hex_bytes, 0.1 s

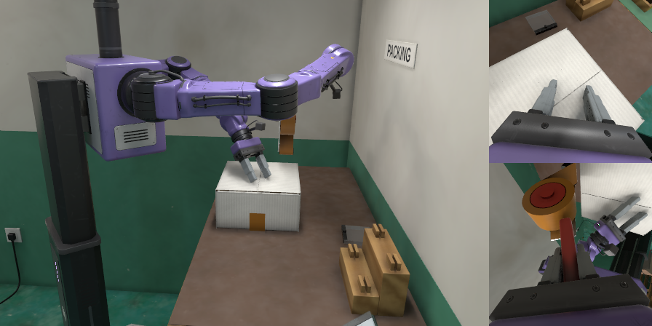R 137 224 1284, -61 62 50, -7 58 -81, 26. L 52 453 1201, 41 76 -50, -77 0 -64, 50. Base. Camera 601, 0 32 95, 100 -1 0

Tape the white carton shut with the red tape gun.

8037678BD78F807884D3F800800800800800800780800800800
